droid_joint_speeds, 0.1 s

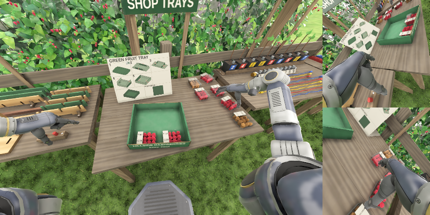R joints 64 65 -49 62 75 -85 -48, 541 -458 108, 0 0 -100, 84 54 0, 96, tips 15 -24 117, 21 117 117, 4 118 118, -12 119 115, -28 115 94. L joints 104 84 -83 100 121 -69 -54, 377 387 163, 10 -10 -99, -70 70 -14, 72, tips 15 12 123, 15 -105 124, 6 -44 75, -10 -40 67, -22 -39 60. Torso joints 521. Base. Head -6 49. Camera 110 -8 580, 66 -7 -75, -10 -100 0

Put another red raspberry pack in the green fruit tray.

[-0.27, 0.32, 0.19, -1.02, -0.09, 0.32, -0.16, 0.00, 0.000, 0.000, 0.000, 0.000, 0.000, 0.000, 0.000, 0.000, 0.000, 0.000, 0.000, 0.000, 0.000, 0.000, 0.000, 0.00, 0.00, 0.00, 0.00, 0.00, 0.00, 0.00, 0.25, 0.000, 0.000, 0.000, 0.000, 0.000, 0.000, 0.000, 0.000, 0.000, 0.000, 0.000, 0.000, 0.000, 0.000, 0.000, 0.001, 0.000, 0.000, 0.00, 0.00, 0.00]
